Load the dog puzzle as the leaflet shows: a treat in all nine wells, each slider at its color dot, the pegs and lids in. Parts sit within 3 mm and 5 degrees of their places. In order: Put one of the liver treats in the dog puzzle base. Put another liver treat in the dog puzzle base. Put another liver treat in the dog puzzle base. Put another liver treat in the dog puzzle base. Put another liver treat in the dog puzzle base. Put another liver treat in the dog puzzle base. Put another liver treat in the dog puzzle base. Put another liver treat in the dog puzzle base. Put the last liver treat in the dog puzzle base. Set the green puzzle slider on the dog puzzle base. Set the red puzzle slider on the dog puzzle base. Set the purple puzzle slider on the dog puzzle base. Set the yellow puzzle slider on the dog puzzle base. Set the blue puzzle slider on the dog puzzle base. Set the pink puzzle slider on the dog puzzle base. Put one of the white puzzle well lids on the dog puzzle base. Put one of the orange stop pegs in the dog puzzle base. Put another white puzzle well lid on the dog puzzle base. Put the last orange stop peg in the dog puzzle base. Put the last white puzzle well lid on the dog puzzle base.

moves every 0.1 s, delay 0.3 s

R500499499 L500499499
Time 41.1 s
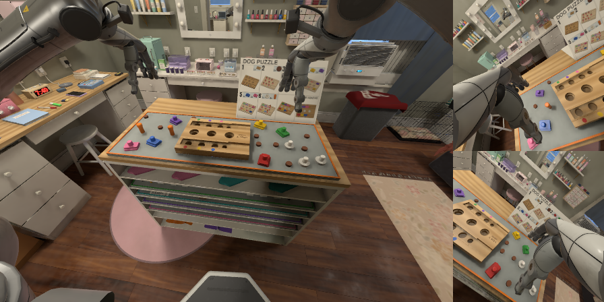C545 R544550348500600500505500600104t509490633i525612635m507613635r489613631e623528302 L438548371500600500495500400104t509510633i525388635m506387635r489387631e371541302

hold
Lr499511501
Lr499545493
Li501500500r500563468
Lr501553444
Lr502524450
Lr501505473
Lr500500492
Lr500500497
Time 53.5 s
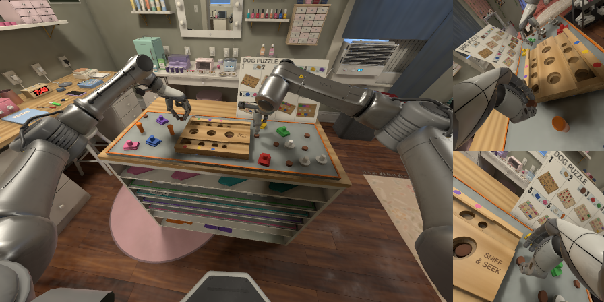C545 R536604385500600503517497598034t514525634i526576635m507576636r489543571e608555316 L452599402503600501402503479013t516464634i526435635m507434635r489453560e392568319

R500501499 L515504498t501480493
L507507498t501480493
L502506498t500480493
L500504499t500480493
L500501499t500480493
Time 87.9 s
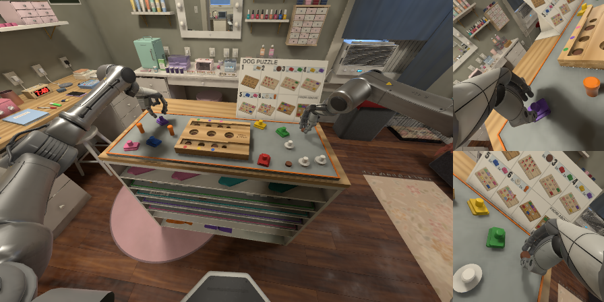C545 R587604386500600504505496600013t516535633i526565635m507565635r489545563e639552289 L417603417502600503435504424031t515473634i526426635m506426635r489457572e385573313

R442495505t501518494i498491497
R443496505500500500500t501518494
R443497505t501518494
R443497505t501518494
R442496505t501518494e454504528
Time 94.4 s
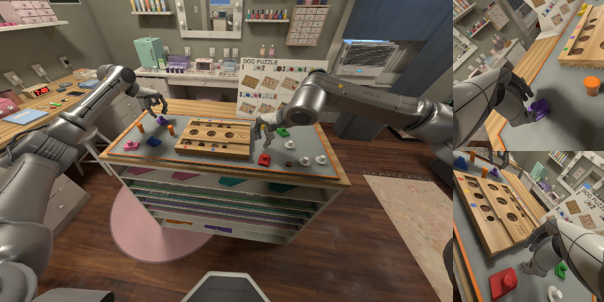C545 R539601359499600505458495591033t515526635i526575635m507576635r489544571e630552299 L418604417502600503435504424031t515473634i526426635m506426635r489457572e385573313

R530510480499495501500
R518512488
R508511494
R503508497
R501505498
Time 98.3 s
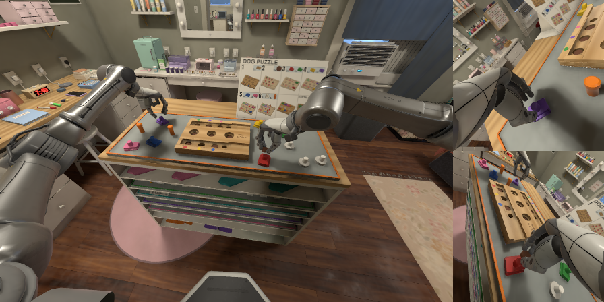C545 R535600350498600503443497582013t516537634i526566635m507566635r489546560e634553295 L418604417502600503435504424031t515473634i526426635m506426635r489457572e385573313

R446496513t501519493
R446496513t501519493
R446496513t501519493
R447497512t501519493
R450498512t500519493
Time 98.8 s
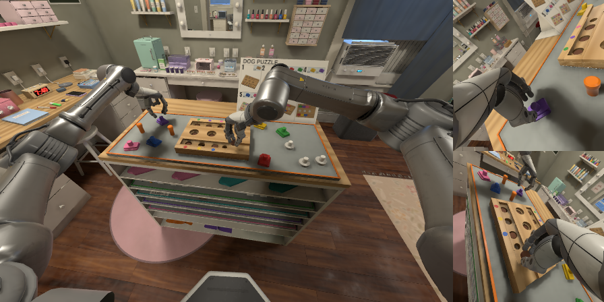C545 R506598358499600503443497582013t516537634i526566635m507566635r489546560e610554316 L418604417502600503435504424031t515473634i526426635m506426635r489457572e385573313

R457501510t500519493
R466504508t500519493
R479507505t500519493
R491509502t500519493
R498508501t500519493
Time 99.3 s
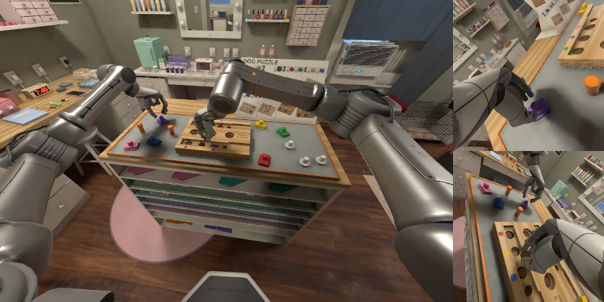C545 R482598363499600502443498582013t516537634i526566635m507566635r489546560e584553327 L418604417502600503435504424031t515473634i526426635m506426635r489457572e385573313

R501505500501500501500t500519493
R501502499t500519493
R501500499t500519493
Rt500519493
Rt500519493
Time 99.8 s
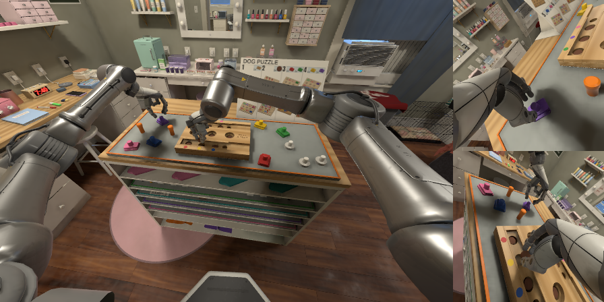C545 R476602365498600503443496582013t516537634i526566635m507566635r489546560e578555328 L418604417502600503435504424031t515473634i526426635m506426635r489457572e385573313

Rt500519494
Rt500519494
R502499498t500519493
Rt500519493
R502499499t500519493
Rt500519493
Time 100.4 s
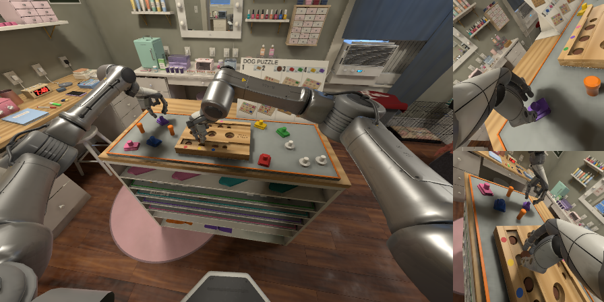C545 R476602365498600504443496582013t516537634i526566635m507566635r489546560e578555328 L418604417502600503435504424031t515473634i526426635m506426635r489457572e385573313

Rt500519493
Rt500519493
R501499498t499519493
R501501498t499519493
R501502498t499519493
R501503498t499519493
R501502499t499510497i499495498m500496498
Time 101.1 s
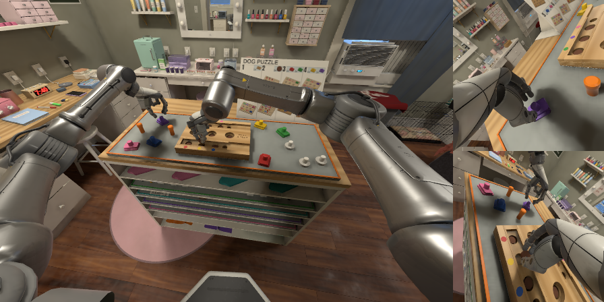C545 R476602365498600504443496582013t516537634i526566635m507566635r489546560e578555328 L418604417502600503435504424031t515473634i526426635m506426635r489457572e385573313

R501501499t500501500i500499500m500499500
R501500499t500499500i500501500m500501500
hold
Rt500500499i500501500m500501500
Rt500500499i500501500m500501500
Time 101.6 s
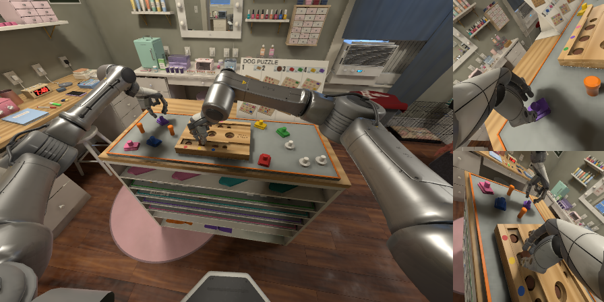C545 R476604365498600504443496582015t516535634i526567635m507567635r489546560e578556328 L418604417502600503435504424031t515473634i526426635m506426635r489457572e385573313

Rt499496500i500505500m500505500r500500501
Rt498490500i499509500m500510500r500498505
Rt499491500m500508500r500499506
Rt499495500i500503500m500503500r500499506
Rm500499500r500499506
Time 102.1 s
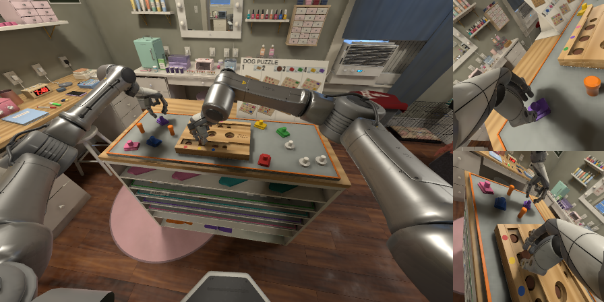C545 R476604365498600504443496582022t516532634i526571635m507571635r489546561e578556328 L418604417502600503435504424031t515473634i526426635m506426635r489457572e385573313

Rt500502500m500499500r500499505
R502498499
R505496500t500506499i499497499m500498499r500500501
R512495502500501500500t500501500i500498500m500498500
R520494504500502500500t500503500i500498500m500498500
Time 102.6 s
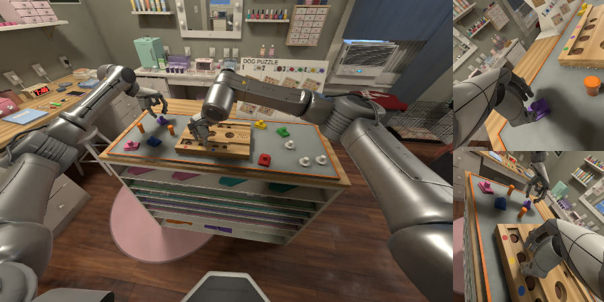C545 R476604365498600504443496582034t515526634i526576635m507576635r489544570e578556328 L418604417502600503435504424031t515473634i526426635m506426635r489457572e385573313

R530494507500506500500t500498501i500501501m500501501
R539495510500511500500i500501500m500500501e526500494
R545496512500516500500i500501500e527501492
R547497513500519500500i500499500m500499500
R548496513500520500500
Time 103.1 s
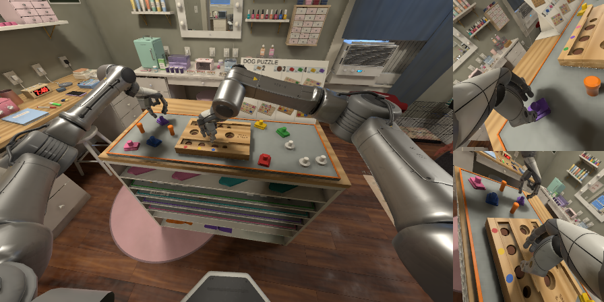C545 R486601368498600504448496585030t515529634i526574636m507575635r489544571e585555327 L418604417502600503435504424031t515473634i526426635m506426635r489457572e385573313

R548498513500520500500
R548497514500520500500
R549497513500520499500
R549497513500520499500
R548497513500520500500
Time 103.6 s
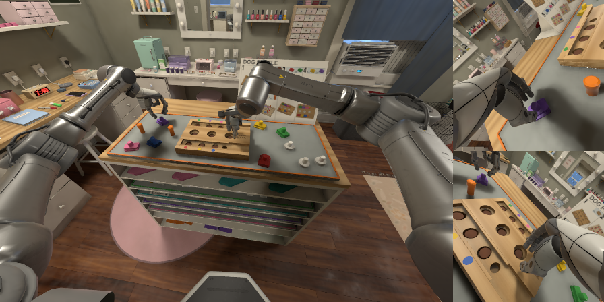C545 R511601375499600504480495598030t515527634i526574636m507574636r489544571e599554322 L418604417502600503435504424031t515473634i526426635m506426635r489457572e385574313

R548498513500520500500
R548497513500520499500
R548497514500520499500
R548497514500520500500
R548499513500520500500e509502494
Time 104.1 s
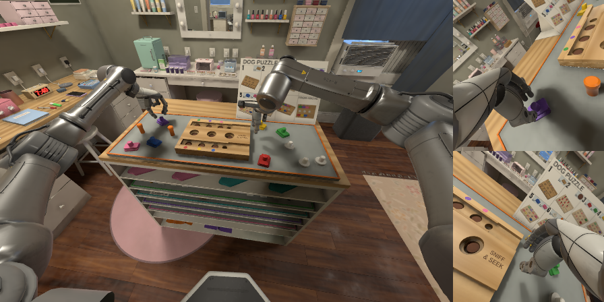C545 R536600383500600504516496599030t515527634i526574636m507574636r489544571e610551316 L418604417502600503435504424031t515473634i526426635m506426635r489457572e385574313

R547500512500518499500e507504496
R542503511500514499500
R536504510500509500500
R524508506500505500500
R514509503
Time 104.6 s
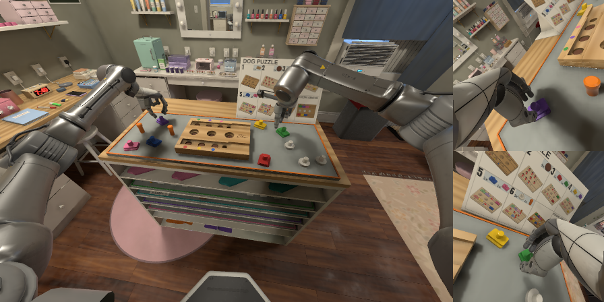C545 R560599390501600503549497587030t515527634i526574636m507574636r489544571e616550311 L418604417502600503435504424031t515473634i526426635m506426635r489457572e385574313

R506508500
R502505499
R500502499
hold
hold
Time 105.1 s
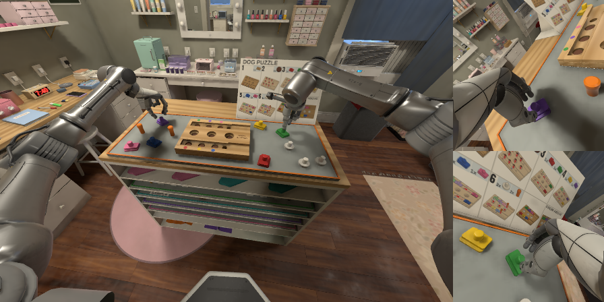C545 R570604393502600503554497584030t515527634i526574636m507574636r489544571e619552309 L418604417502600503435504424031t515473634i526426635m506426635r489457572e385574313

hold
hold
R499499499
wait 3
R499502498
R499505497t500503500i500498500m500498500
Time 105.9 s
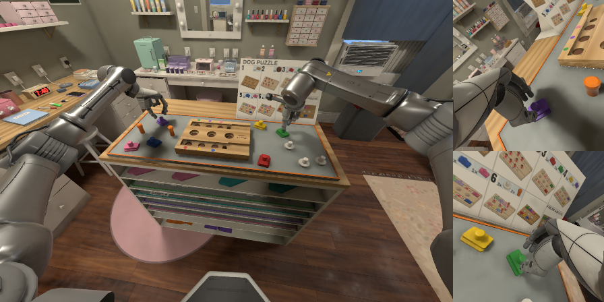C545 R569604393502600503554497584030t515527634i526574636m507574636r489544571e619552309 L418604417502600503435504424031t515473634i526426635m506426635r489457572e385574313

R499509497t501506500i500494500m500495500
R500510498m500495500
R501509499t501505500i500494500m500494500
R501505499501500499500t501505500i500494500m500494500
R500502499t501505500i500494500m500494500
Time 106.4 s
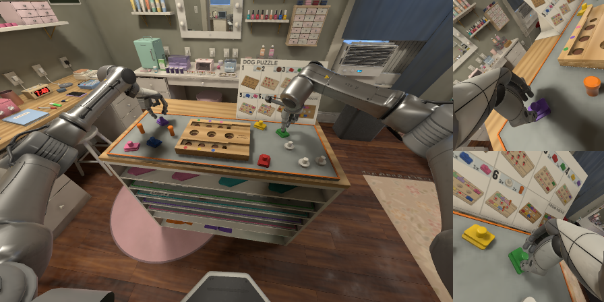C545 R569607392502600503554497584023t515531634i526570636m507571636r489544571e619553309 L418604417502600503435504424031t515473634i526426635m506426635r489457572e385574313

R500500498500500500500t501505500i500495500m500494500
Rt501507497i499496498m500497498
Rt501515495i498493497m500494496r500500497
Rt502518493i498492496m499493495
R500497499t502519493i498491497m499491496r500500497
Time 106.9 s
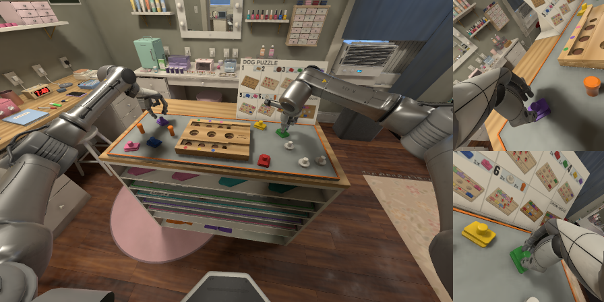C545 R569609392502600503554496584012t516535635i526564636m507564637r489544571e619555309 L418604417502600503435504424031t515473634i526426635m506426635r489457572e385574313

R499493499t502520493r500500497
R495489499500499500500t501519493i498490496m500491496r500500497
R491487499500497500500t501519493r500500497
R484487499500492500500t501519493r500501497
R479488499500488500500t501519493r500501497
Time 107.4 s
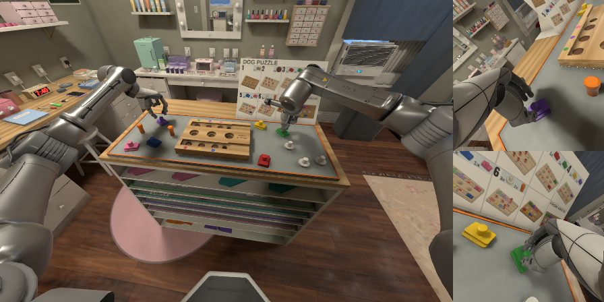C545 R568608392502600503554496584010t516538634i526564636m506564635r489544566e619554309 L418604417502600503435504424031t515473634i526426635m506426635r489457572e385574313

R475489499501485500500t501519493r500501497
R473489500501483501500t501519493
R472490500500482501500t501519493r500501498
R472491499500481501500t501519493
R472492499500481501500t501519493r500501499
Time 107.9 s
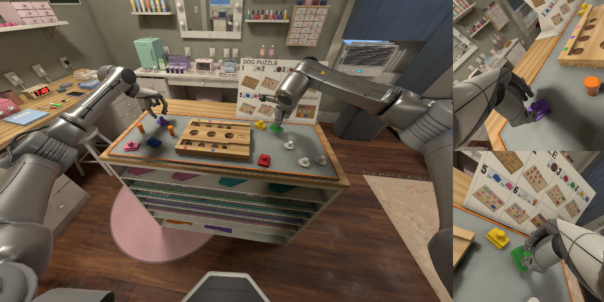C545 R558602392502600504537495593010t516538634i526564635m506564635r489545562e617552311 L418604417502600503435504424031t515473634i526426635m506426635r489457572e385574313

R471492499500481501500t501519493
R471492500501481501500t500519493
R471493499501481501500t500519493
R471493499500482501500t500519493
R471494499500482501500t500519493
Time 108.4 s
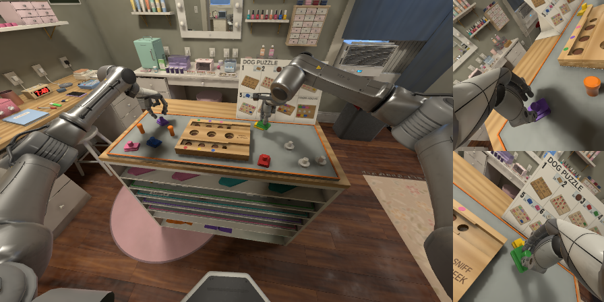C545 R543598393500600504503496600010t516538634i526564635m506564635r489546560e614551313 L418604417502600503435504424031t515473634i526426635m506426635r489457572e385574313

R473495500501483501500t500519493
R475496500501484501500t500519493
R476498499500487501500t500519493e486510508
R478501499500490500500t500519493e486510508
R485505499t500519493
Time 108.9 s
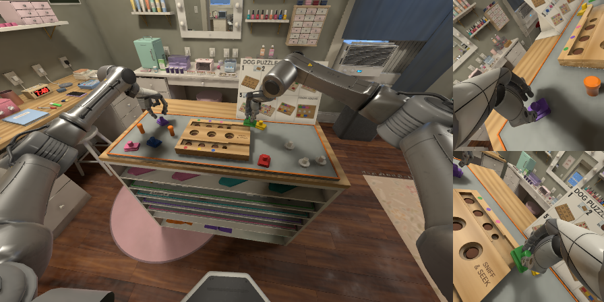C545 R527595393498600504471495596010t516538634i526564635m506564635r489546560e608552317 L418604417502600503435504424031t515473634i526426635m506426635r489457572e385574313

R492506499500498501500t500519493
R498506498500499501500t500519493
R501504498t500519493
R501502499t499519493
Rt499519493
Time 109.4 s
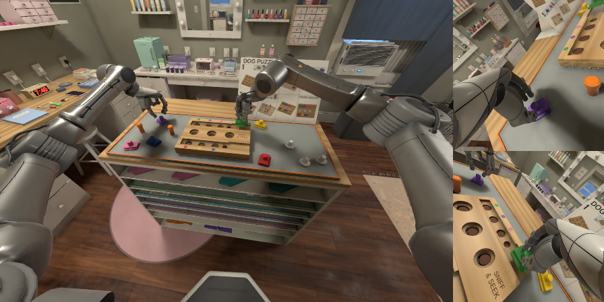C545 R519597393497600503460496591010t516538634i526563635m506564635r489546560e603554319 L418604416502600503435504424031t515473634i526426635m506426635r489457572e385573313

Rt499519493
Rt499519493
R501499498t499519493
R501500498501498500500t499518493
R501502498502497500500t499518493
R501504498501497500500t499518493
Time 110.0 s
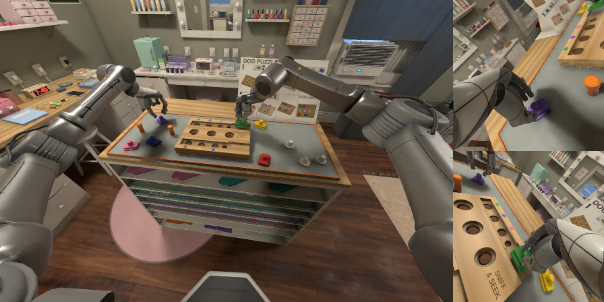C545 R519598393497600503459496591010t516538634i526563635m506564635r489546560e603555319 L418604416502600503435504424031t515473634i526426635m506426635r489457572e385573313

R501506498t499519494
R501507499t499519494
R501507499t499519494
R501504499t499519493
Rt498519493
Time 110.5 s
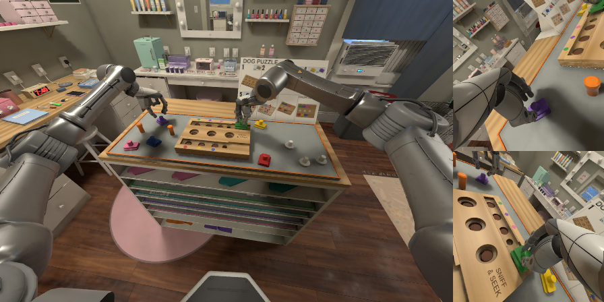C545 R519600393497600505456495590010t516537634i526563635m506564635r489546560e604557319 L418604416502600503435504424031t515473634i526426635m506426635r489457572e385573313

Rt498519493
Rt498519493
R500499499t498519493
R498500499500501500500t498519493
R495502499500502499500t498519493
R490501500t498519493
R484500501t498519493
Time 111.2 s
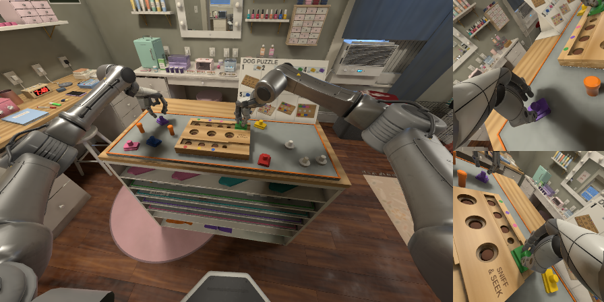C545 R519602393497600505456495590010t516538634i526563635m506564635r489546560e604558319 L418604416502600503435504424031t515473634i526426635m506426635r489457572e385573313

R475499502t498519493
R467499503t498519493
R459498504t498519493
R455499505t498519493
R452499505t497519493
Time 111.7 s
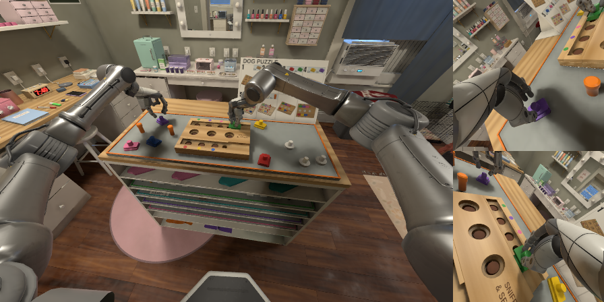C545 R510603394498600504457495590010t516538634i526563635m506564635r489546560e597557322 L418603416502600503435504424031t515473634i526426635m506426635r489457572e385573313

R453499505t497519493
R454498505t497519493
R456498505t497519493
R462499504t497519493e457504502
R469499503t497519493
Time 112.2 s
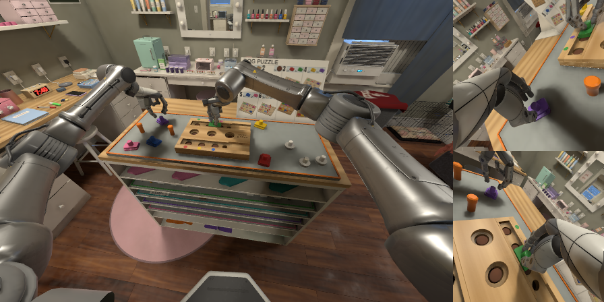C545 R486603398498600504457496590010t516538634i526563635m506564635r489546560e576556328 L418604416502600503435504424031t515473634i526426635m506426635r489457572e385573313

R478499502t497519493
R486498501t497514495i499493498m500493497
R492498500t499505498i500498499m500498499
R496499499t500499500i500501500m500501500
R498499499
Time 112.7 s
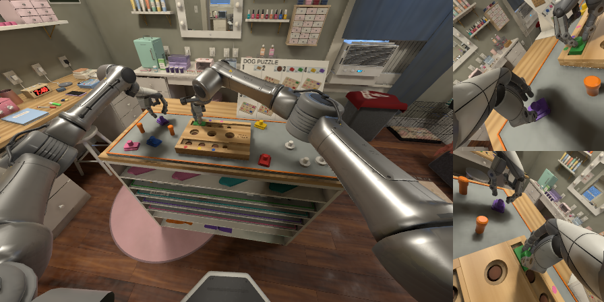C545 R469603400498600504457496590010t516538634i526563635m506564635r489546560e556556329 L418604416502600503435504424031t515473634i526426635m506426635r489457572e385573313

R500499499500500500500i499501500m500501500
Rt500499500
Rt500498500i500503500m500503500
Rt499493500i500507500m500507500r500499503
Rt499492500i500508500m500508500r500499506
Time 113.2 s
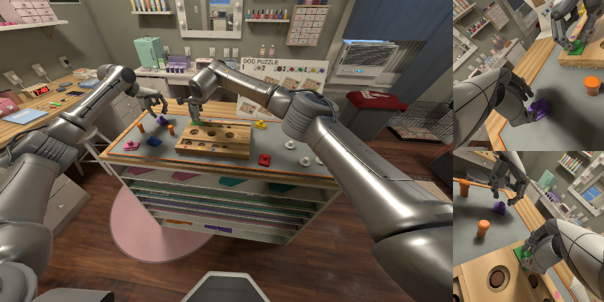C545 R466603400498600504457496590014t516535634i526565635m506566635r489546560e553555329 L418604416502600503435504424031t515473634i526426635m506426635r489457572e385573313

Rt499494500m500505500r500499506
R502499498r500499506
Rr500499505
Rr500499504
hold
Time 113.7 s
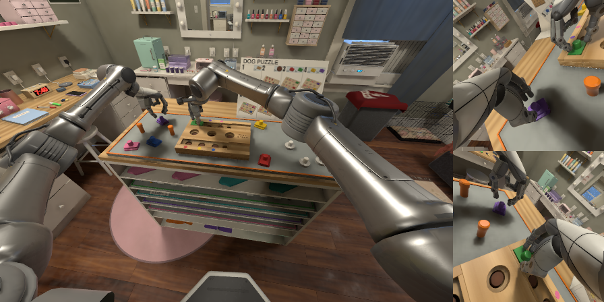C545 R466603400498600504457495590030t515527634i525574635m506574635r489545566e553555329 L418604416502600503435504424031t515473634i526426635m506426635r489457572e385573313

hold
R501496499
R502492498
R504485497
R508481494
R518478486500499500500
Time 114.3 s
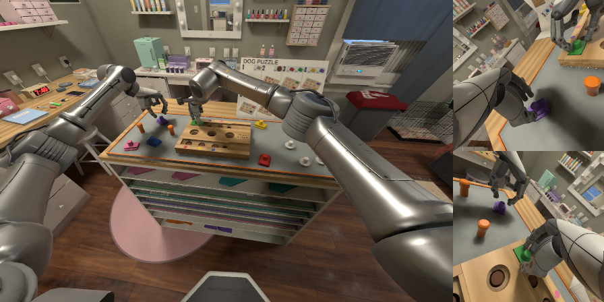C545 R467603400498600504457495590031t515527634i525574635m506574635r489544571e553555329 L418604416502600503435504424031t515473634i526426635m506426635r489457572e385573313

R530479478
R540484471500498500500
R546490467499497500500
R549496465498496500500
R549498465498496500500e554507488
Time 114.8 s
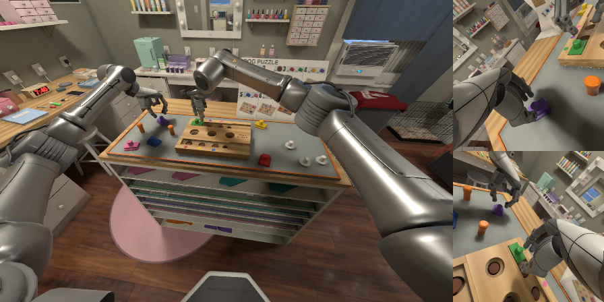C545 R474594395498600505457495590031t515527634i525574635m506574635r489544571e564551329 L418604416502600503435504424031t515473634i526426635m506426635r489457572e386573313

R549500464498497500500
R548500464499497499500
R548500465499496499500
R549499465498496500500
R549500465498497500500
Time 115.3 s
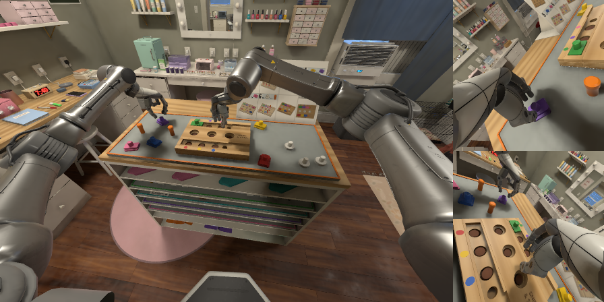C545 R498592378497600505452494587031t515527634i525574635m506574635r489544571e593552324 L418604416502600503435504424031t515473634i526426635m506426635r489457572e385574313

R549501465498497499500
R548505465498497499500
R545510467499497500500
R536517473499497500500
R526522481
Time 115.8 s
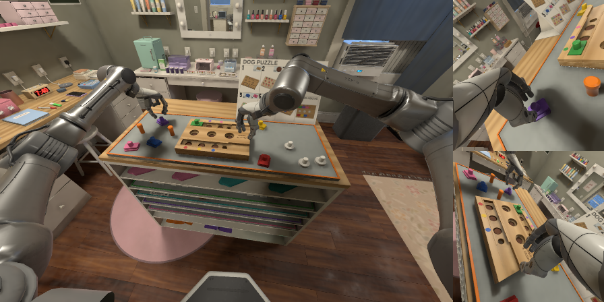C545 R522592360497600505447495584031t515527634i525574635m506574635r489544571e620551309 L418604417502600503435504424031t515473634i526426635m506426635r489457572e385574313

R514521490
R506517495
R502511498
R501506499
R500502499
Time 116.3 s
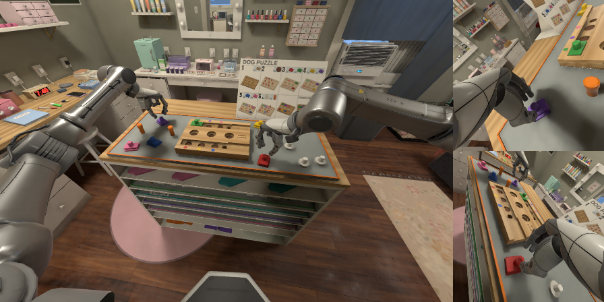C545 R538601349497600504443495582031t515527634i525574635m506574635r489544571e635554294 L417604417502600503435504424031t515473634i526426635m506426635r489457572e385574313

hold
hold
hold
hold
hold
R499500499
